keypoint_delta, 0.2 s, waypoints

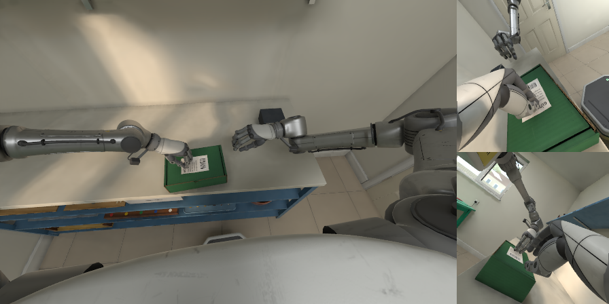R 43 526 372, -70 70 -12, -69 -71 -13, 20, tips 16 33 134, 25 69 136, 6 69 135, -12 69 131. L -183 586 326, 12 99 -7, -98 11 -17, 0, tips 18 -48 133, 21 -57 136, 6 -52 133, -11 -55 131. Base. Head -8 56. Camera 1479, 0 83 56, 100 0 0

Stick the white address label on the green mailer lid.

R502498502505505499498499497t500500500i500499500 L498507500500500497500500497t503475488i501518491m500505498r500500500 B500500500 E500499
